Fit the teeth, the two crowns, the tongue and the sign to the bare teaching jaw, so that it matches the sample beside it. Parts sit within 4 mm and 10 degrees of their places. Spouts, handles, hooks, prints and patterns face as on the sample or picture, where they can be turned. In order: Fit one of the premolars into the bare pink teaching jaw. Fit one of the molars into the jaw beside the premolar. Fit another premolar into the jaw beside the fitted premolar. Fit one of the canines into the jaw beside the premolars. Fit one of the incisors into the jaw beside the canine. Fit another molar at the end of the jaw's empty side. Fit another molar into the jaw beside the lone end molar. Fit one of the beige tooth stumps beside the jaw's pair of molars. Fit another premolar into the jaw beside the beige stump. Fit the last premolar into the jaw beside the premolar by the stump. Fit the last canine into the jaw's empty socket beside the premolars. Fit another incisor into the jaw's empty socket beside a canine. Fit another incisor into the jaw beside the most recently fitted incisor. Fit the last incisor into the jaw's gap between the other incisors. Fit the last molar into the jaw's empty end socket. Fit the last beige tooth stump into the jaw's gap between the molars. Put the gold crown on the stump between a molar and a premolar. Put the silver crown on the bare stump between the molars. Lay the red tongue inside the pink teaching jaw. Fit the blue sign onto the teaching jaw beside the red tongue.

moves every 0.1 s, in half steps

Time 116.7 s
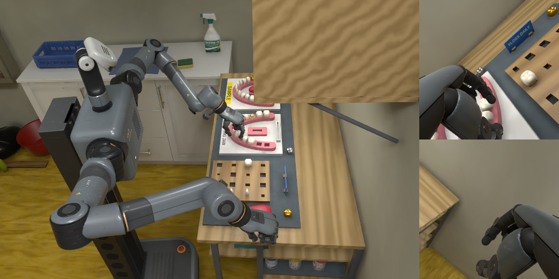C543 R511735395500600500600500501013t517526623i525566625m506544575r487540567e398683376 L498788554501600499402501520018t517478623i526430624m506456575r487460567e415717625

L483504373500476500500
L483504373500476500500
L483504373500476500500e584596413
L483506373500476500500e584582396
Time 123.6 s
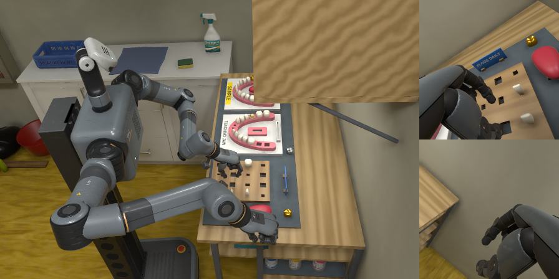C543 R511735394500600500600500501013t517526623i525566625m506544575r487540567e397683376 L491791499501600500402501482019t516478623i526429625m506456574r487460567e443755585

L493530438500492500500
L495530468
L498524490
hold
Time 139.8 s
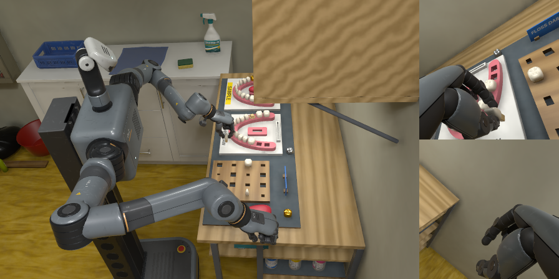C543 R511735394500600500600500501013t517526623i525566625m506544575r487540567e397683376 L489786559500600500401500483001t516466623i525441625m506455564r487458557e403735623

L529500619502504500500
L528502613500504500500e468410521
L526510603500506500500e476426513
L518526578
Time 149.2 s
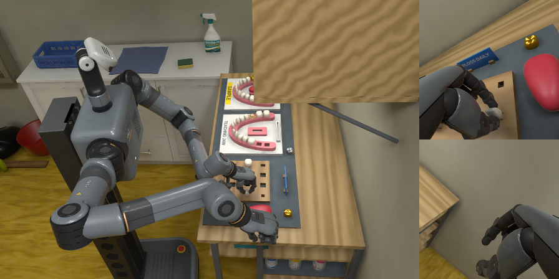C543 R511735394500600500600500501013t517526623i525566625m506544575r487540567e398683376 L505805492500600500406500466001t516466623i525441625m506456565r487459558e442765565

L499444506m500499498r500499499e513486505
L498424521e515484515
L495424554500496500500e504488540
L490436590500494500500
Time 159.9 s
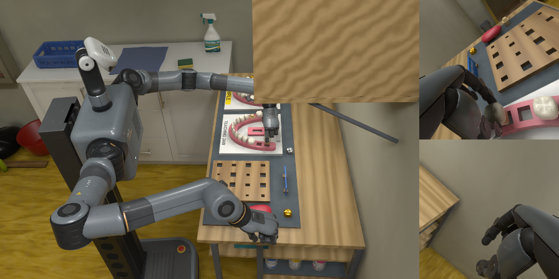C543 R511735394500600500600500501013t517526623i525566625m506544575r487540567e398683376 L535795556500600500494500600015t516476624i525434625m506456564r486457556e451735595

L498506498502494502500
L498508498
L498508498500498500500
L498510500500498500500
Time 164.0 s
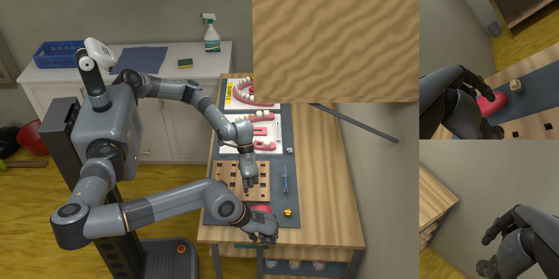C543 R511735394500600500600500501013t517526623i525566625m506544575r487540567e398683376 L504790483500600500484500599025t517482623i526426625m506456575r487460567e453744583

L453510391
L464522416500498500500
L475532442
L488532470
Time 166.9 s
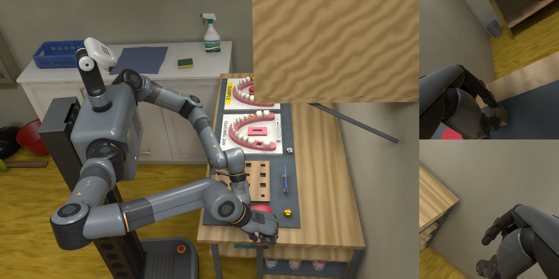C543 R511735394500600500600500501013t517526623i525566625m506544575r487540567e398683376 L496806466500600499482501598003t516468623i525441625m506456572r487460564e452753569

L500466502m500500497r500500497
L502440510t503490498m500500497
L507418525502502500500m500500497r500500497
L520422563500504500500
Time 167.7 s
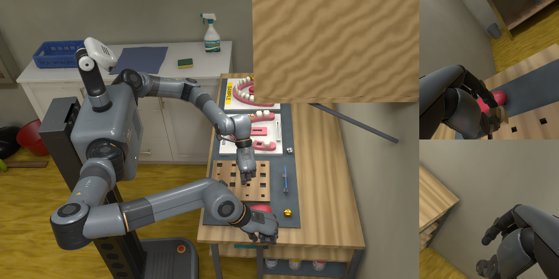C543 R511735395500600500600500501013t517526623i525566625m506544575r487540567e398683376 L504786490501600499485501599003t516468624i525441625m506456566r487459558e450743589

L545500634502506500500
L542500632502506500500m500499499r500499499
L542500632500506502500e479472543
R498500500 L544500632500506502500e483472534
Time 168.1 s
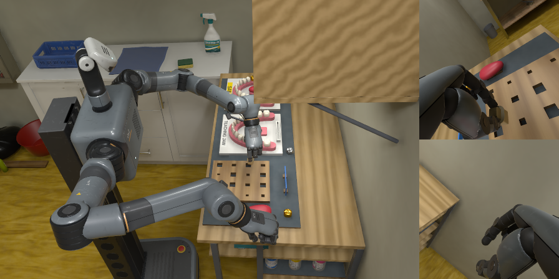C543 R511735394500600500600500501013t517526623i525566625m506544575r487540567e398683376 L513786519500600499490501600003t516468624i525441625m506455564r487458557e444738601

L544500630502504500500e489478525
R500500500 L541504626502504500500e492482518
L537510615500504500500
L528524586500504500500
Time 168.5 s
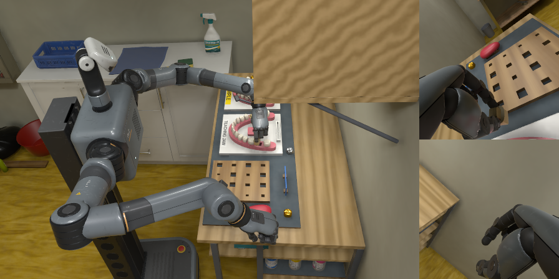C543 R511735395500600500600500501013t517526623i525566625m506544575r487540567e397683376 L523787551500600499494501600004t516468624i525441625m506455564r486458557e442734605

L518540556
L510538527
L504528507
L500514500502500500500
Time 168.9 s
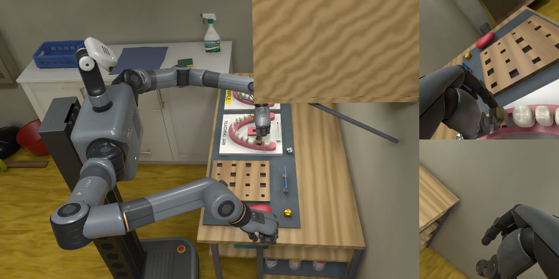C543 R511735395500600500600500501013t517526623i525566625m506544575r487540567e397683376 L526794558500600499495501600004t516468624i525441625m506455564r486458557e443736604

hold
hold
hold
L498504502498496500500
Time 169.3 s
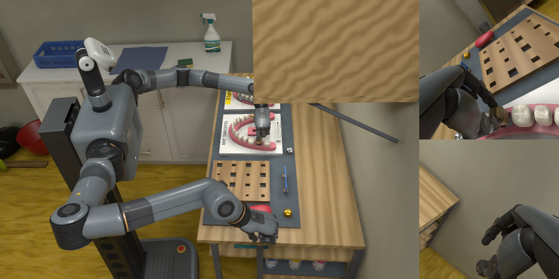C543 R511735394500600500600500501013t517526623i525566625m506544575r487540567e397683376 L526795558500600500495500600004t516468624i525441625m506455564r486458557e443736603

L498508502496492499500
L498512502498492498500
L500512500
L500512500500498500500
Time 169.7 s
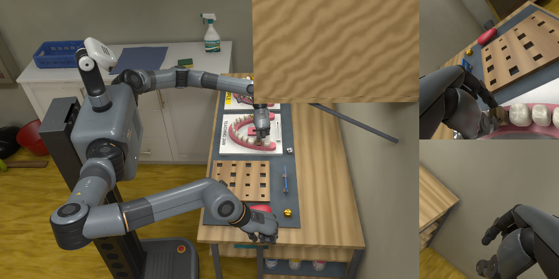C543 R511735395500600500600500501013t517526623i525566625m506544575r487540567e397683376 L526797559501600498490502600004t516468624i525441625m506455564r486458557e442737604

L500510500
L500506500
Lt504490497r500499500
hold
hold
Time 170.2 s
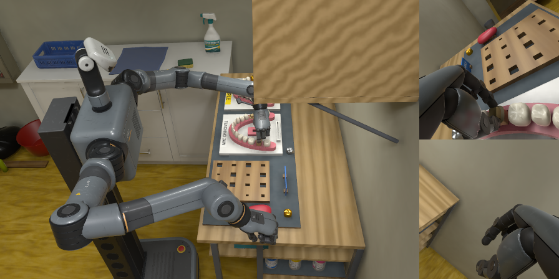C543 R511735394500600500600500501013t517526623i525566625m506544575r487540567e397683376 L526798558501600498490502599003t517468623i525440625m506455564r486457556e442738604

L500514500t504486496i499514495
L498524500t504485496
L498528502500498500500
L498530502
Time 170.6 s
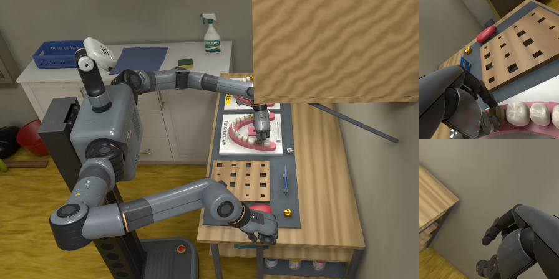C543 R511735394500600500600500501013t517526623i525566625m506544575r487540567e397683376 L526801558501600498489503599003t517467623i525440625m506455564r486457557e441739603

L498530502500498502500
L498526502
L498520502t502486495
hold
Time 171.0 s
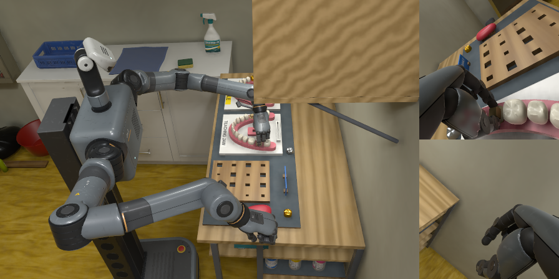C543 R511735394500600500600500501013t517526623i525566625m506544575r487540567e398683376 L526802558501600497488503599003t517467623i525440625m506455564r486457557e442740603

L500512502
L498502502
L498500502
hold
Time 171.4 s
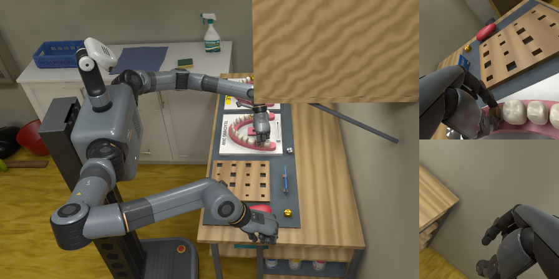C543 R511735395500600500600500501013t517526623i525566625m506544575r487540567e397683376 L525802558500600497488503599003t516467623i525440625m506455564r486457557e441740603

hold
L500500502t502489497i499511496
L500498502500500500500t501496499i500504499
Lt500501500i500499500
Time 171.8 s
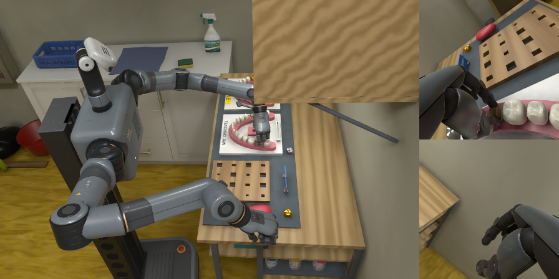C543 R511735394500600500600500501013t517526623i525566625m506544575r487540567e397683376 L525802558500600498488502599004t516468623i525440625m506455564r486457557e441740603

L500496500t500501500i500499500
L500484500t500502500i500499500
L501470496500498500500t500502500i500498500
L505452476500488500500t500506500i500494500m500500502r500501501e499480513
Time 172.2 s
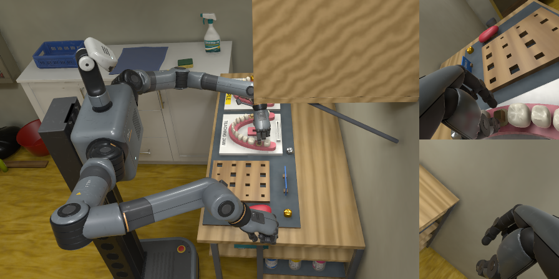C543 R511735395500600500600500501013t517526623i525566625m506544575r487540567e397683376 L526798558500600498486502599007t516470623i525437625m506455564r486457557e441738604

L510444449500478500500t501511500i501489500m500501505r500501505
L517460415500462500500t501515500i501485500m500502507
L521482387500446500500m500501507r500501505
L524494372500442500500m500500506r500501505
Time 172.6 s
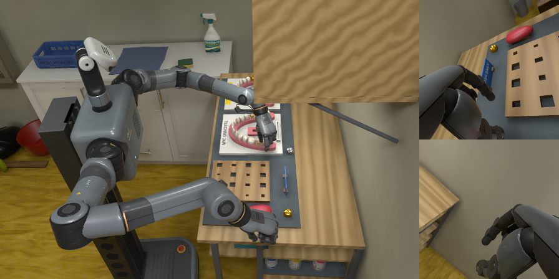C543 R511735395500600500600500501013t517526623i525566625m506544575r487540567e398683376 L529791541500600499460501592026t517483623i526424625m506457570r487458561e442737604

R500500498 L527498368500440500500r500501504
L525500368500440500500r500501504
L525498368500440498500m500500501
R500500500 L526500372500440498500
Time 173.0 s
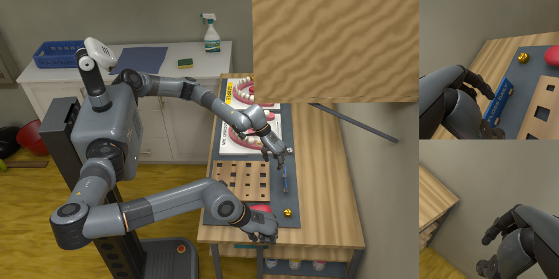C543 R511735394500600500600500501013t517526623i525566625m506544575r487540567e397683376 L536790509500600500421500561030t517486623i526421625m506456574r487460567e450743589

L526500372500440498500
L526502372500440498500
L526504372500440500500
R500500500 L523514379500442500500
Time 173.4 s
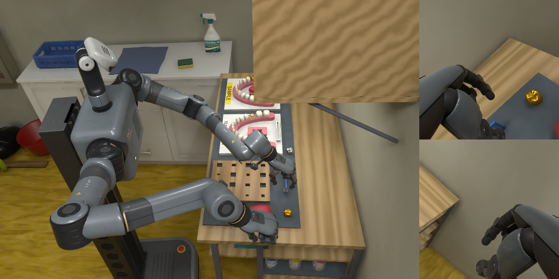C543 R511735394500600500600500501013t517526623i525566625m506544575r487540567e397683376 L542791482500600499402500520030t517486623i526421625m506456574r487460567e458747560

L520526392502450500500
L513544426502466500500
L504554462502482498500e493482430
L502548489500492498500e498490470
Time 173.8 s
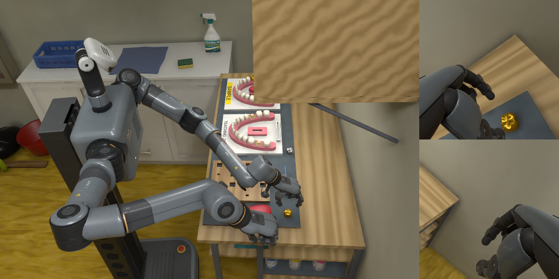C543 R511735394500600500600500501013t517526623i525566625m506544575r487540567e397683376 L544800467500600500400500498030t517486623i526421625m506456574r487460567e458742535

L502530502e499496488
L500516502e499500496
R500500500
hold
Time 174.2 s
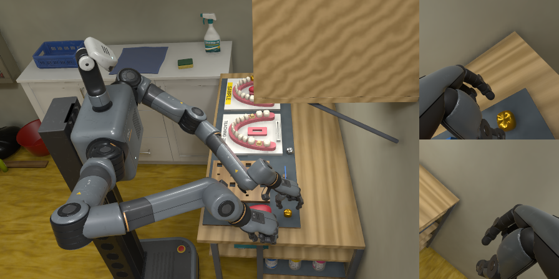C543 R511735395500600500600500501013t517526623i525566625m506544575r487540567e398683376 L544803468500600500400500497030t517486623i526421625m506456574r487460567e457742533

hold
L498516500t500497501i500503500e501498496
L496532499t500495501i499505500e501496494
L496536499t500495500e500496492
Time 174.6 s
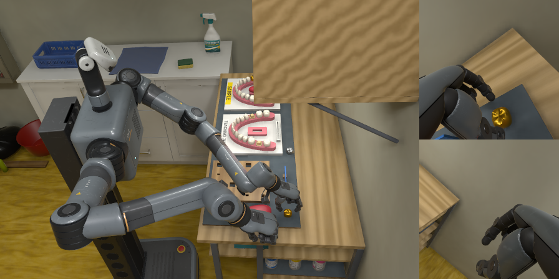C543 R511735395500600500600500501013t517526623i525566625m506544575r487540567e398683376 L544808467500600500400500498026t517483624i526425625m506456574r487460567e457741532

L498532498500502500500t500495500i499505500e498496490
L500520500t500495500i499506500e500496492
L498510500t500496500e504498497
L498504502t500496500i499506500
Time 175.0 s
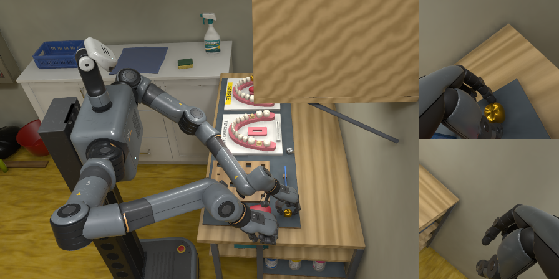C543 R511735394500600500600500501013t517526623i525566625m506544575r487540567e398683376 L543812467500600500400500498017t517478624i526431625m506456574r487460567e457741531

L500500502t500495500i499506500
Lt500499500i500502500
L500496500t501495499i500504499r500500499
L500486500t501491498i499508497m500500497r500500497e508490511
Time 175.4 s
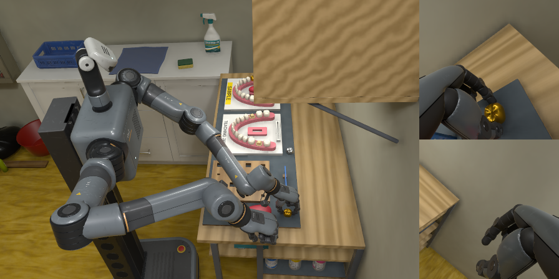C543 R511735394500600500600500501013t517526623i525566625m506544575r487540567e398683376 L543811467500600500400500498016t517477624i525433625m506456574r487460566e457741531

L500468502t501489497i499511496e517484521
L498440511500502500500i499510497m500500497r500500497e526480546
L495420526500506500500t502488497i499511497m500500497r500500497
L489424566500514500500t502488498m500500497r500500497
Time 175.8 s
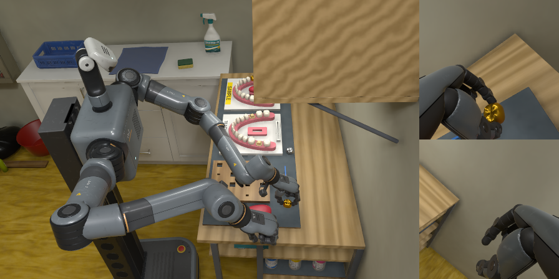C543 R511735394500600500600500501013t517526623i525566625m506544575r487540567e398683376 L543797471501600500400501502014t516476623i525433625m506456570r487460562e462737542

L483442604500524500500m500500497r500500497
L482468628500530502500
L480488637500532502500t503489498m500500497r500500497
L478498638500532502500
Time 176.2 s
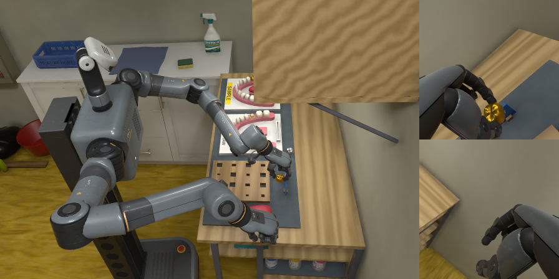C543 R511735395500600500600500501013t517526623i525566625m506544575r487540567e398683376 L539791499501600500403501524014t516476623i525433625m506456567r487459559e461736574

L478500636500532502500
L479500633500532500500m500500497r500499498
R498500498 L479502635500534500500e446456603
L479502635500534502500
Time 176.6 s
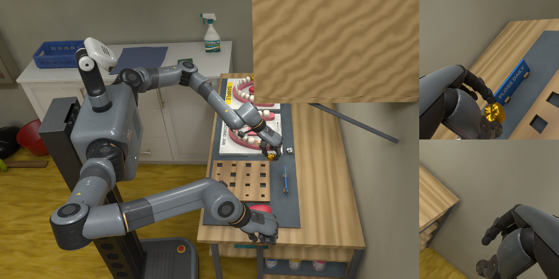C543 R511735394500600500600500501013t517526623i525566625m506544575r487540567e397683376 L534792528501600500412501547014t516476624i525433625m506456564r487459557e450730600

L478500638500532502500m500499499r500498499
L480500637500532500500
R502500500 L480500639500532500500
L480500637500530502500
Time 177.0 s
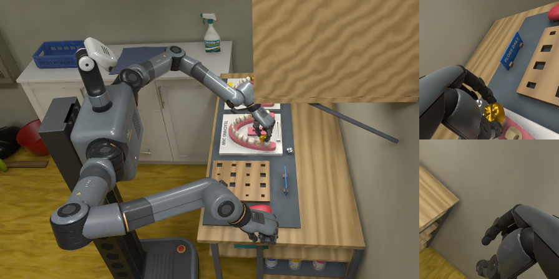C543 R511735394500600500600500501013t517526623i525566625m506544575r487540567e398683376 L529792558501600500426501567015t516476624i525433625m506455563r486457556e437719614

R500500500 L480500637502530502500
L480500637502532502500
L479500635500532500500
L480500629498532500500
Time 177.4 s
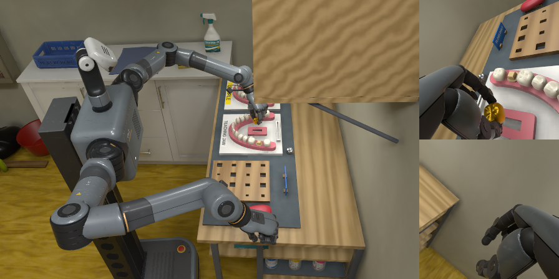C543 R511735394500600500600500501013t517526623i525566625m506544575r487540567e398683376 L525791587501600500444501583015t516476624i525433625m506455563r486457556e430715619

L482504620500528502500e502508498
L486510597500524502500
L489518572500518502500
L494524538502510502500
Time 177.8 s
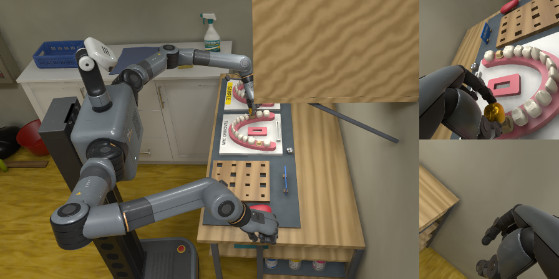C543 R511735395500600500600500501013t517526623i525566625m506544575r487540567e398683376 L522794606500600499457501591015t516476624i525433625m506455563r486457556e431718618

L499522513
L498514502
hold
hold
hold
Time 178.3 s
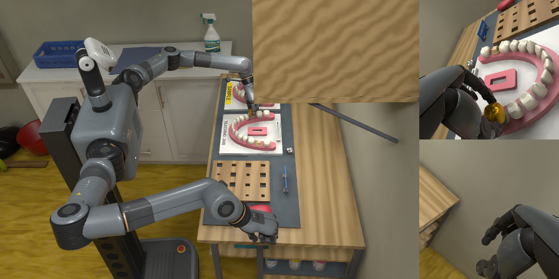C543 R511735394500600500600500501013t517526623i525566625m506544575r487540567e398683376 L521797607500600500458500591015t516476624i525433625m506455563r486457556e432720617

L502504500
L504508499498498502500
L504512499
L502512500
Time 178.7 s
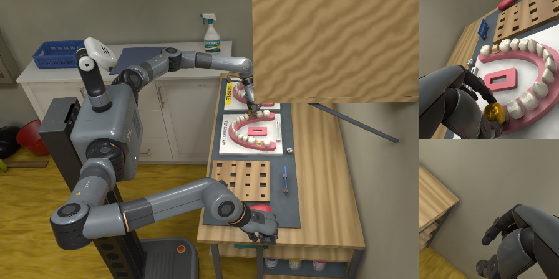C543 R511735394500600500600500501013t517526623i525566625m506544575r487540567e398683376 L522798607499600499457500590015t516476624i525433625m506455563r486457556e433722616

L500512500
L498510500
L498506500
hold
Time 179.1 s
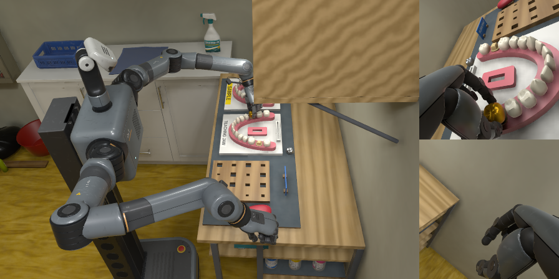C543 R511735394500600500600500501013t517526623i525566625m506544575r487540567e398683376 L522800607499600499457501590015t516476624i525433625m506455563r486457556e434723616

hold
L500510502t503487497i499513496
L500516502500498500500t503484496i499515495
L500518502i499516495
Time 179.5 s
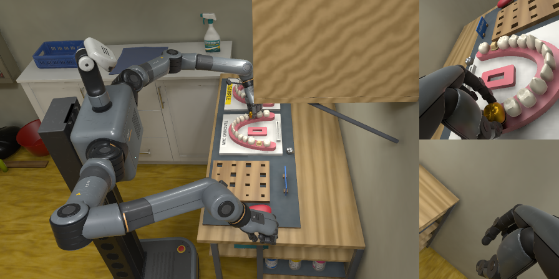C543 R511735394500600500600500501013t517526623i525566625m506544575r487540567e398683376 L522801607499600499457501590015t516475623i525434625m506455563r486457556e434723615

L500518500
L500518500
L500518500
L500518502
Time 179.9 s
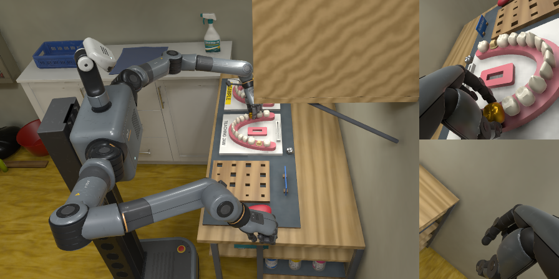C543 R511735394500600500600500501013t517526623i525566625m506544575r487540567e398683376 L522802607500600499456501590014t516476623i525434624m506455563r486457556e434724615

L500518500
L500510500
L500502500
R502500502 L500502500
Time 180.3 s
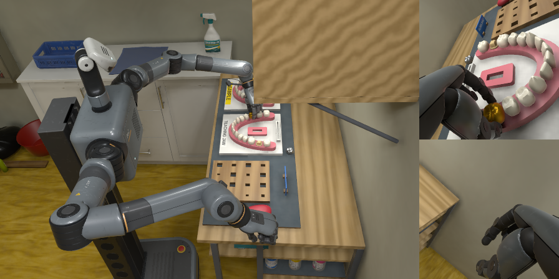C543 R511735394500600500600500501013t517526623i525566625m506544575r487540567e398683376 L522802607499600499457500590015t516476623i525434624m506455563r486457556e434724615

hold
L500502500
hold
R502500502 L500502502t503488498i499511497
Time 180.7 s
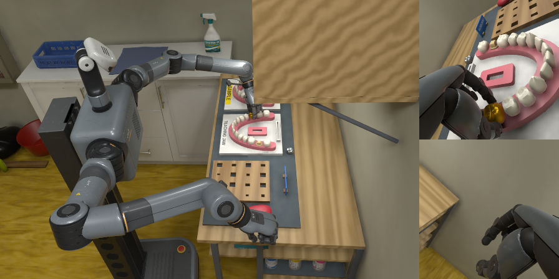C543 R511735394500600500600500501013t517526623i525566625m506544575r487540567e397683376 L522802607499600499457500590015t516476623i525434624m506455563r486457556e434724615

Lt501496499i500504499
L500500500t500501500i500499500
Lt500501500i500499500
L500496500t500502500i500498500
L500484500t500502500i500498500
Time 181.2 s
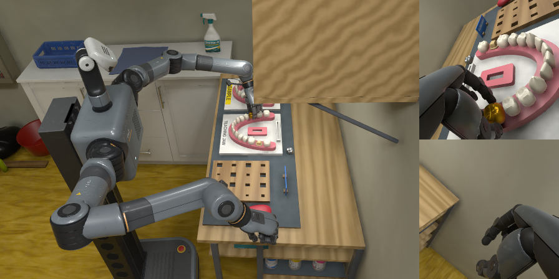C543 R511735394500600500600500501013t517526623i525566625m506544575r487540567e398683376 L522802607499600499457500590018t516478623i525432625m506455563r486457556e434724616

L502468498t500506500i500494500m500500502r500501502
L508442488500500498500t501508500i501491500m500500506r500501505e492466510
L518428470501502496500m500502507r500501505
L541448434502504491500m500501508r500501505
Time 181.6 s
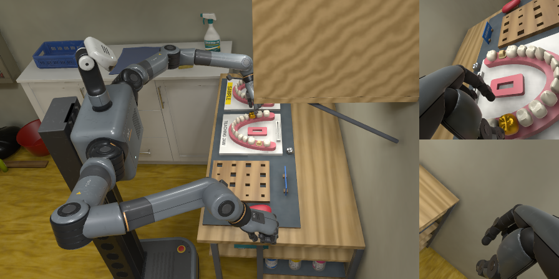C543 R511735395500600500600500501013t517526623i525566625m506544575r487540567e398683376 L524791604501600499457501590029t517485623i526423625m506456568r487458560e433718617

L564478398503506487500t500501500i500498500r500501505
L577498381503508485500m500499504r500501505
R502502498 L578506377503508483500r500501504e558516455
R500500498 L577508380503508483500
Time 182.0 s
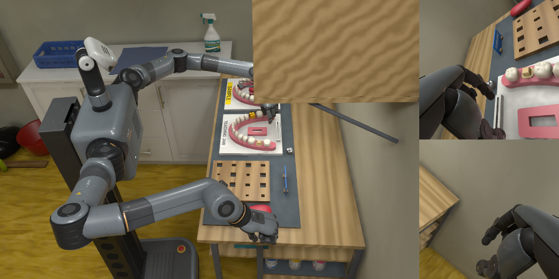C543 R511735394500600500600500501013t517526623i525566625m506544575r487540567e397683376 L538788583510600501462503592031t517486623i526422625m506456574r487459565e443720610

R498498500 L574508384503506483500m500500501
L569516391503506483500
L563526403503506485500
L545546431502504489500
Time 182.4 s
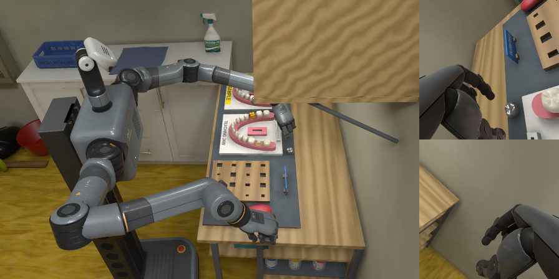C543 R511735394500600500600500501013t517526623i525566625m506544575r487540567e397683376 L556792556522597502468505594031t517486623i526422625m506456575r487460567e455726594

L525560462502502491500
R500500502 L512552487
L502532500500500498500e506508482
L498516502
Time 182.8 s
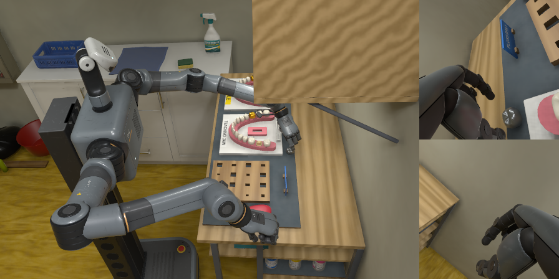C543 R511735394500600500600500501013t517526623i525566625m506544575r487540567e398683376 L559802550526597503469506595031t517486623i526422625m506456575r487460567e459731586

hold
hold
hold
L498516500t500495500i500505500
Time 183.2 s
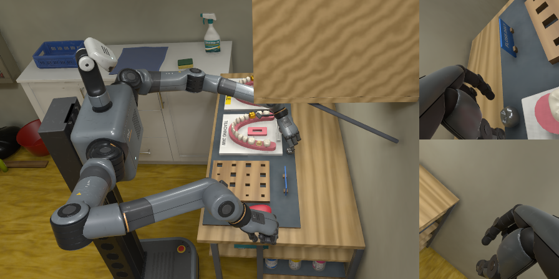C543 R511735394500600500600500501013t517526623i525566625m506544575r487540567e398683376 L559803550526597503469506595031t517486623i526422625m506456575r487460567e459731586

L498532500500498500500
R498498500 L498538498t500495500
L500532498t500496500i500504500
L500522498t500497500i500504500
